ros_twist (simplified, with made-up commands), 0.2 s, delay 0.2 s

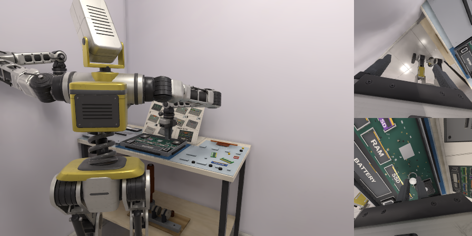R 386 -289 53, 1 0 -100, 69 -72 0, 18. L 371 290 294, 0 0 -100, 0 -100 0, 110. Base. Camera -816 -156 427, 97 -15 -20, -15 -99 3

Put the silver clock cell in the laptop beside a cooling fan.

right_twist: {linear: {x: 0.000, y: -0.001, z: -0.039}, angular: {x: -0.12, y: -0.03, z: 0.00}}
right_gripper: {position: 0.010}
left_twist: {linear: {x: 0.000, y: 0.000, z: 0.000}, angular: {x: 0.00, y: 0.00, z: 0.00}}
left_gripper: {position: 0.110}
cmd_vel: {linear: {x: 0.000, y: 0.000}, angular: {z: 0.00}}
